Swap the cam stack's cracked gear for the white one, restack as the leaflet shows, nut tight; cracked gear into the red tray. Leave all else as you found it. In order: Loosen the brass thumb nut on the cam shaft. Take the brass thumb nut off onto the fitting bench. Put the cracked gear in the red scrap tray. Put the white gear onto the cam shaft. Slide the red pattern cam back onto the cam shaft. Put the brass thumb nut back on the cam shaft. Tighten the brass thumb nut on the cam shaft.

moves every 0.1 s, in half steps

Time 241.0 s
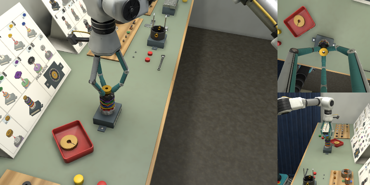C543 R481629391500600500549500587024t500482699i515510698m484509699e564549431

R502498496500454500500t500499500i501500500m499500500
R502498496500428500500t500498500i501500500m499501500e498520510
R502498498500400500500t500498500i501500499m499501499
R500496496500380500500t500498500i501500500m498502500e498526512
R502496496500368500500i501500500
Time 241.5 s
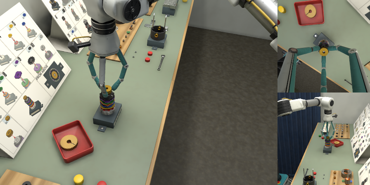C543 R481629391500600500498500600030t500479699i518512699m481511699e563552433

R502498498500362500500i501500500e496530512
R502498498500362500500
R502498498500362500500t500499500i501500500e496526510
R500496498500360500500i502500500
R500496498500360500500t500498500m499500500
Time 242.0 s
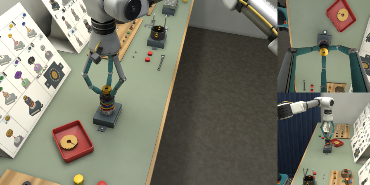C543 R482629391500600500416500555033t500477699i519512699m480512699e562558435

R502500498500360500500e492530508
R500500498500362500500m499501500
R502498498500362500500e496524506
R502496496500360500500i501500500
R502496496500360500500e496524506
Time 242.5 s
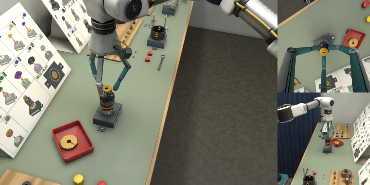C543 R482629391500600500408500460036t500476699i521512699m479512699e561563436

R502498496500360502500
R502498496500360502500e496520504
R502498498500360500500
R500496498502362500500
R500498498502362500500e494520502
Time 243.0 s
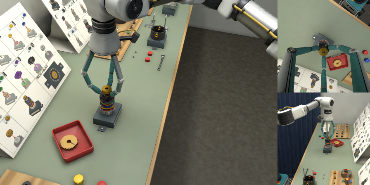C543 R482629391500600500483500401036t500476699i521512699m479512699e560567437

R500498496500362500500
R502498496500360500500
R502496496500360500500e496518502
R502496498500360502500
R502498498500360502500
